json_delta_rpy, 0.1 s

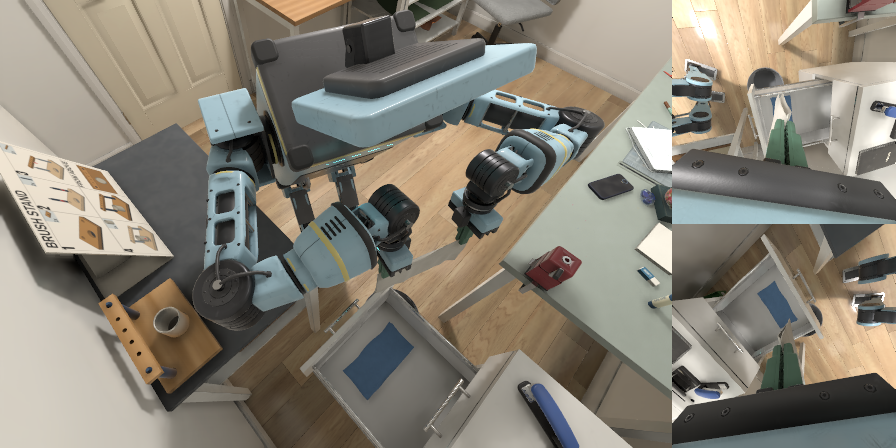R 416 -37 904, 20 0 -98, -98 0 -20, 2. L 414 180 903, 19 0 -98, 98 0 19, 2. Base. Camera 595 -260 1567, -44 22 -87, 40 92 3

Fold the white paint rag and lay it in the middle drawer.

{"base": {"forward": 8.4, "left": 2.6, "turn_left": 1.8}}
